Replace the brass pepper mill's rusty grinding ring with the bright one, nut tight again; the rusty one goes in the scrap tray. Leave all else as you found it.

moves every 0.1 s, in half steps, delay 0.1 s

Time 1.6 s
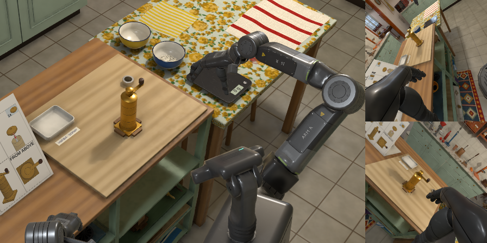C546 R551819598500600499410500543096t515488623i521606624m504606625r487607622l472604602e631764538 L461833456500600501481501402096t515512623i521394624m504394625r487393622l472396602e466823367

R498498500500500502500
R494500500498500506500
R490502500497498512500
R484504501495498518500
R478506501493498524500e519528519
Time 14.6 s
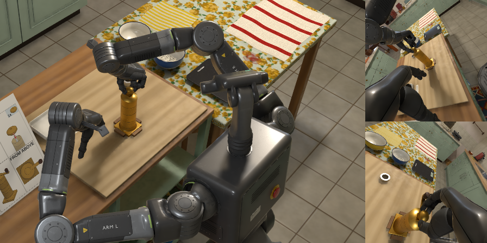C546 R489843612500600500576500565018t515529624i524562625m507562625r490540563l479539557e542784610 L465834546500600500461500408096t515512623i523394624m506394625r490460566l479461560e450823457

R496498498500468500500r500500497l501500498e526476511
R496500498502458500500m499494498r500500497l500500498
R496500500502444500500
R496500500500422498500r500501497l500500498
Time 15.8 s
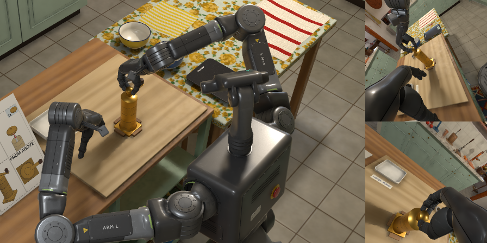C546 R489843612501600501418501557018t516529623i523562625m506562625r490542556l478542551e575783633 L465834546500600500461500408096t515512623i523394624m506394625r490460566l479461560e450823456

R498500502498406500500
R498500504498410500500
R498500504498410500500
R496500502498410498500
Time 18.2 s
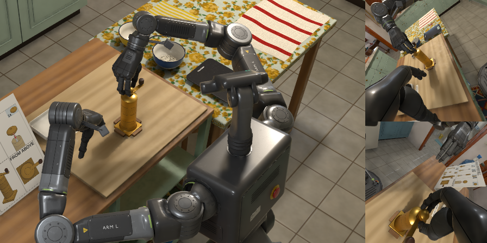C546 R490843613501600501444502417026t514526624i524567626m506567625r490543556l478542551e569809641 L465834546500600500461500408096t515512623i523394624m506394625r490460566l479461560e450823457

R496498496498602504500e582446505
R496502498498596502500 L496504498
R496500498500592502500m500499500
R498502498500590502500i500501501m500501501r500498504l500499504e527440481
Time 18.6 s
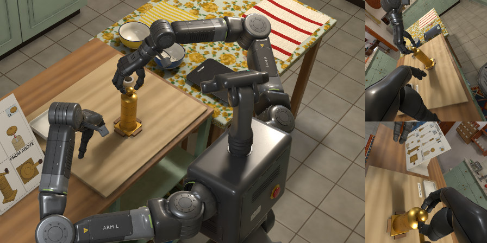C546 R489843613501600500403501476028t514525624i524567625m506568625r490543556l478542551e583799642 L465834545500600500461500408096t515512623i523394624m506394625r490460566l479461560e450823456

R496500498500590502500t501499501i500502501r500499504l500499503
R496500498500592500500r500498507l501498506
R496500498500600500500l501500503e468442461
R494502498500610500500r500500504l500500503
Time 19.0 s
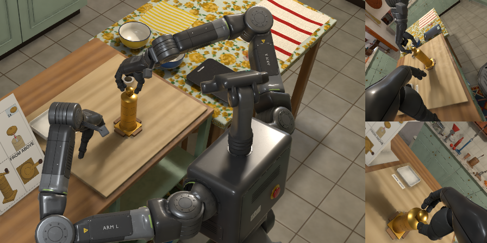C546 R490843613501600500409501541030t515524624i524569625m506569625r490541562l478540556e582787637 L465834545500600500461500408096t515512623i523394624m506394625r490460566l479461560e450823456

R494500498500616502500r500500502l500500502e431446439
R494502498500620500500r500500502
R496502500500624500500e419470429
R496502500500624498500r500500502l501500501
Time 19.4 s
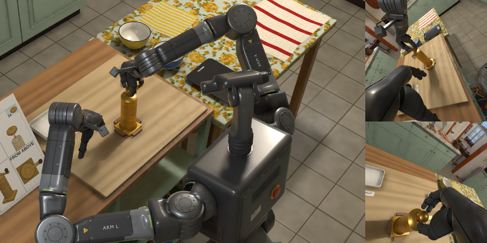C546 R489843612500600500469500595030t515524625i524569626m506569625r490541565l478540558e566776624 L465834545500600500461500408096t515512623i523394624m506394625r490460566l479461560e450823456

R496500500500624498500
R496502498500620498500e434510447
R498504498500600498500l500499501
R496502496500552498500
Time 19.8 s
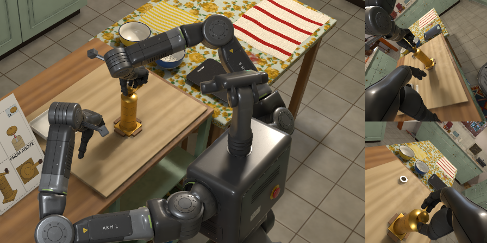C546 R489842613500600501553500585030t515524625i524569626m506569625r490541566l479540559e549777611 L465834546500600500461499408096t515512623i523394624m506394625r490460566l479461560e450823457

hold
hold
R496502498500500500500
hold
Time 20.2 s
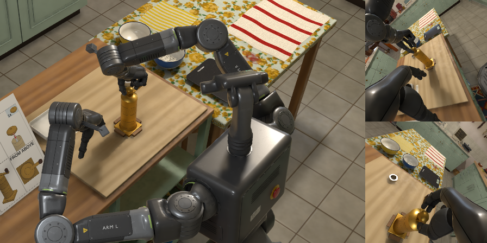C546 R489842612500600500564499577030t515524625i524569626m506569625r490541566l478539560e545779608 L465834546500600500461500408096t515512623i523394624m506394625r490460566l479461560e450823457

hold
R496500500498504500500t500503500i500497500m500497500
R496500502498506500500t500509500i500492500m500492500
R496502502500508500500t500511500i500494500m500495500
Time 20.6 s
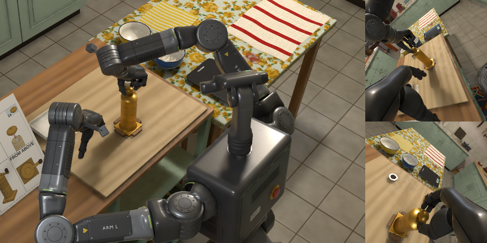C546 R489842612500600500565500576027t515525625i524568626m506567626r490541566l478539560e544779608 L465834545500600500461500408096t515512623i523394624m506394625r490460566l479461560e450823457

R496502500500498500500t500505500i500494500m500494500e514486503
R496502500500456500500t500503499i500498500m500498499e539472516
R498502500500408500500t501508497i499495498m500495497r500500498l501501498
R498502500500384500500t501514495i499494497m500493496r500500497l501500497
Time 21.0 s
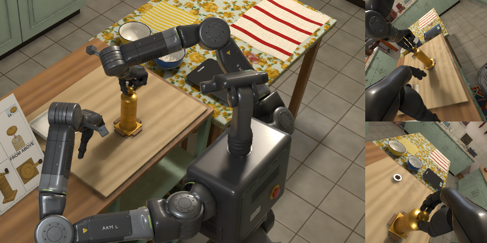C546 R489842612500600500550500587020t515528625i524563626m506564626r490541566l478539560e546777608 L465834545500600500461500408096t515512623i523394624m506394625r490460566l479461560e450823456

R496500500500380498500t501516495i499493497m500493497l501500497e597478560
R496500500500378500500t500515495i499494498r500500497l501500497
R498500500500378500500t499515496r500500497e609512575
R498500500500378500500l500500498
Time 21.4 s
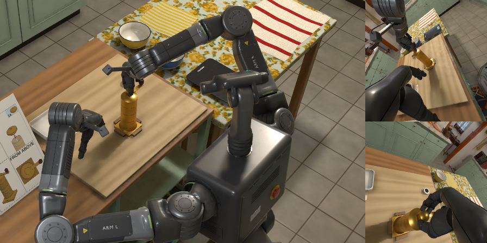C546 R489843612500600499466501594018t516529624i524562625m506563625r490540563l479539556e562774620 L465834545500600500461500408096t515512623i523394624m506394625r490460566l479461560e450823457

R498500502500378500500r500500497l500500498e607546576
R498500502500390502500
R498500502500402502500r500501497l500501498
R496500502500406500500
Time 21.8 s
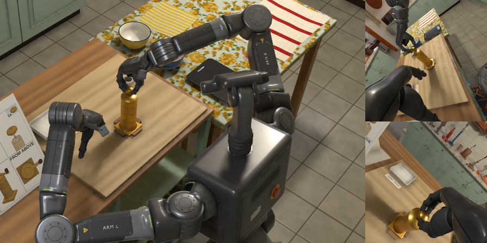C546 R490843612501600500411501545018t516530624i524563625m506563625r490540560l479539554e580783634 L465834546500600500461500408096t515512623i523394624m506394625r490460566l479461560e450823456

R496500504500408500500e536578543
R496500504498410500500i499493498r500501498l500501498e516586537
R496502506498410500500
R496502504498408500500
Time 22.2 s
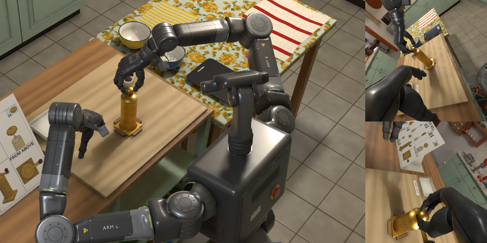C546 R490842612501600500404501472018t516530624i524563625m506564625r490541557l478541552e584798642 L465834545500600500461500408096t515512623i523394624m506394625r490460566l479461560e450823456

R496502504498406498500t498513496r500501499l500501499
R494502504500394498500e444540494
R494502502500384498500
R494502502498376498500e402516466
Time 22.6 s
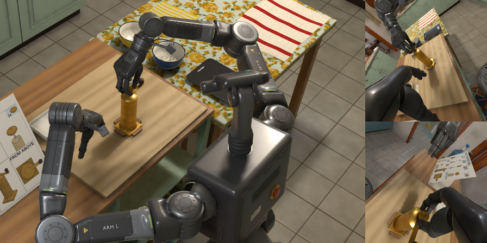C546 R490842613500600501447501415018t516530624i525563625m506564625r490542556l478542550e574808642 L465834545500600500461500408096t515512623i523394624m506394625r490460566l479461560e450823456

R494502502498388496500
R494500500498430498500
hold
hold
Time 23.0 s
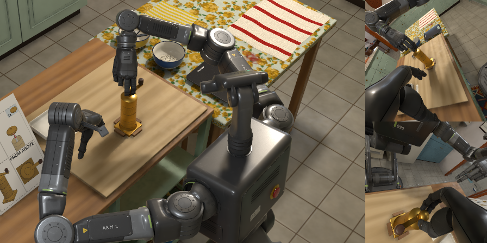C546 R489842613499600500507500400018t516530624i525563625m506564625r490542556l478542550e556811635 L465834545500600500461500408096t515512623i523394624m506394625r490460566l479461560e450823456

Rt498511497r499501500
Rt498508498i498495499m500494498
R496502500500498498500t499504499i499498499m500497499
R496502500500496498500t500501500i501500500m500501500r501499500
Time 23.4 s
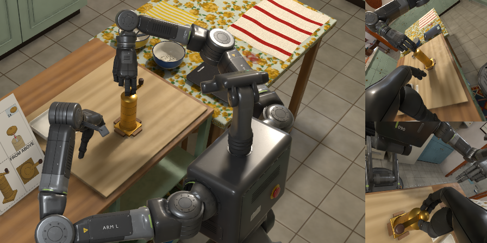C546 R489842613500600500508500400019t515530624i524563625m506564625r490543556l478542550e555811634 L465834545500600500461500408096t515512623i523394624m506394625r490460566l479461560e450823456

R496502500500526498500t500499500i501501500
R496502500500574500500t500499500i500502500m500502500e584496545
R498502502500608500500t500498500i500502500m500502500
R498500502500620500500t500497500i500503500m500503500e620476543
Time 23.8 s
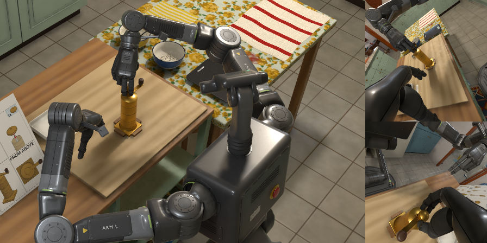C546 R489843613501600501475501403022t515528625i525565625m506566625r491542556l478542550e561811637 L465834545500600500461500408096t515512623i523394624m506394625r490460566l479461560e450823456

R498498498500616502500i500504500m500503500
R496498496500608502500
R496500496500598502500i500501500r500500501l500500501e576444501
R496500498500592502500t500499500i499500500r500499504l501498503
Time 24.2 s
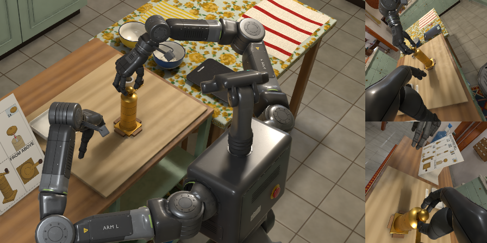C546 R490842613502600500417502444029t515525625i525569625m506569626r491542556l478542550e579805643 L465834545500600500461500408096t515512623i523394624m506394625r490460566l479461560e450823456

R498500498500592502500l500499504
R496500498500592502500r499499507l501498506
R496500498500590502500r499499505e501442474
R494500498500594500500r500499504l500500503
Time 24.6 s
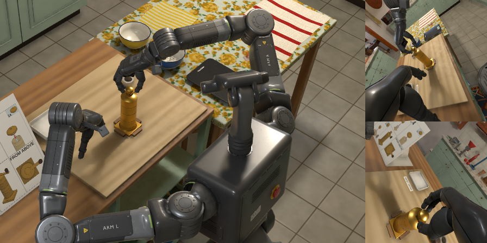C546 R490842612501600500401501514029t515525625i524569625m506569626r490541562l479540556e584792640 L465834545500600500461500408096t515512623i523394624m506394625r490460566l479461560e450823456

R494500498500604500500r500500502l500500502e460438456
R494502500500614500500r500500502l500500502
R494500500502620500500e427448435
R496502500500624500500
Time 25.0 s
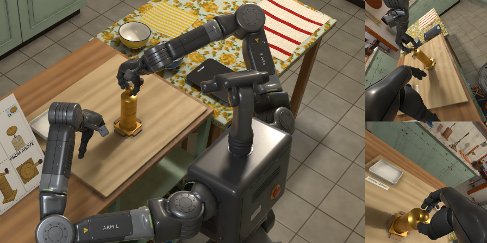C546 R489842612500600499439501579029t515525625i524569625m506569626r490540566l478540559e574780630 L465834545500600500461499408096t515512623i523394624m506394625r490460566l479461560e450823456

R496502500500622498500e421478433
R496502500500622498500
R496502498500620498500e430506445
R496502498500620498500e436512449
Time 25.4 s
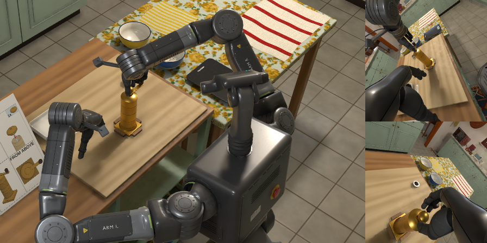C546 R489842613499600500521500598029t515525625i524569625m506569626r490540566l478540559e555776616 L465834545500600500461500408096t515512623i523394624m506394625r490460566l479461560e450823456

R496502498500584498500
R496502498500536498500
hold
hold
